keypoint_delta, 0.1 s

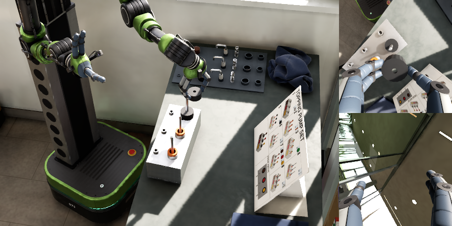R -264 921 1145, 44 -70 -57, -41 -72 56, 126, tips 0 -75 146, 12 74 147, -12 74 147. L 60 1291 1382, 0 100 0, 90 0 44, 46, tips 0 31 145, 12 -32 146, -12 -32 147. Base. Camera 1551, -2 71 70, 100 3 0

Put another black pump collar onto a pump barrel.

R501500501501500501500499501t500500500i500500500m500500500 L501500501486500493513500507t500483496i500515497m500514497 B506473500
